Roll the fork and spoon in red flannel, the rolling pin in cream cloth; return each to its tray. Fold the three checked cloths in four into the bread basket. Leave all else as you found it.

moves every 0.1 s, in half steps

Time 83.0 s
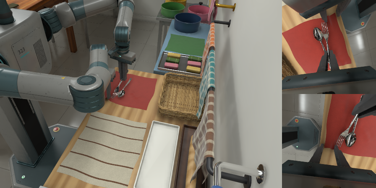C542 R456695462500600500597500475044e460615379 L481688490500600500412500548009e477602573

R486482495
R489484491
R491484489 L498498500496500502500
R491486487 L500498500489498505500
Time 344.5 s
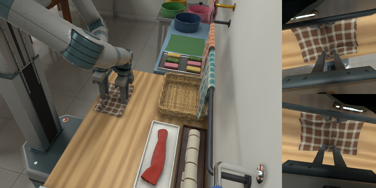C542 R484698458500600500530500596030e459583392 L458698466500600500470500405030e441640548

hold
R498502500500500500495 L498504502500500500495
hold
hold
R498504500
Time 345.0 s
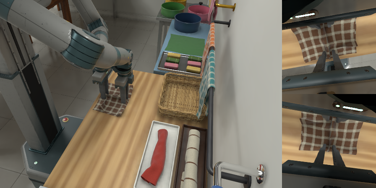C542 R484698458500600500530500596026e459583392 L458698466500600500470500405026e441640548

R498504500500500500495 L498504502500500500496
hold
hold
R496502500
R496502500500500500494 L498506502500500500494
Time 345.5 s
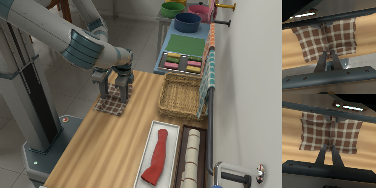C542 R484698458500600500530500596022e459583392 L458698466500600500470500405022e441640549

hold
R498504500 L498504502
hold
R498504500500500500495 L498504502500500500495
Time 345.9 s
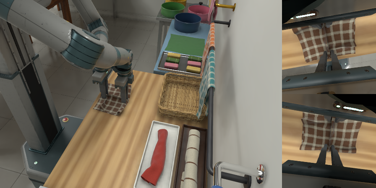C542 R484698458500600500530500595017e459583392 L458698466500600500470500405017e441640549

hold
hold
R498502500
R498502500500500500496 L498504502500500500496
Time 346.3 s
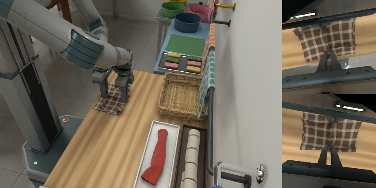C542 R484698458500600500530500595013e459583392 L458698466500600500470500405012e441640549

R498504500500500500504
hold
hold
R498502498500500498505
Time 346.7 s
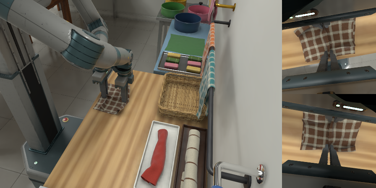C542 R484698458500600500530500595008e459583392 L458698466500600500470500405011e441640549

hold
R498504498 L498506502
hold
R498498500 L498498500
hold
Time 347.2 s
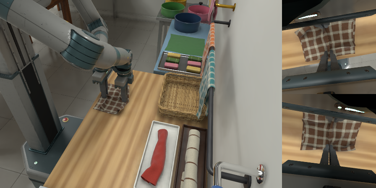C542 R484698458501600500530500595004e458583392 L458698466500600500470500405010e441640549

hold
hold
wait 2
R498500500500500500504
hold
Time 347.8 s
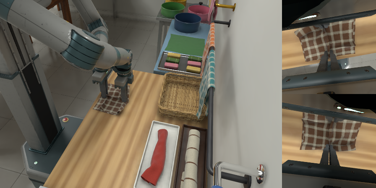C542 R484698458501600500530500595004e458583392 L458698466500600500470500405010e441640548

hold
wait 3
R498498502500500500495 L500500502500500500495
hold
hold
